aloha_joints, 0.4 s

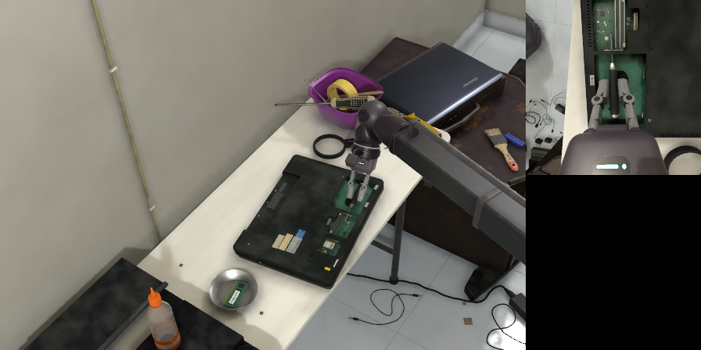R joints -26 207 231 29 -106 64, 785 467 38, -45 30 -84, 55 83 0, 13. Torso joints 262. Camera -341 764 1292, 70 -5 -71, -14 -99 -7
[-0.460, 0.207, 0.231, 0.513, -1.845, 1.121, 0.19, 0.262]

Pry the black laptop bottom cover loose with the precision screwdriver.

[-0.465, 0.206, 0.230, 0.490, -1.833, 1.118, 0.00, 0.262]
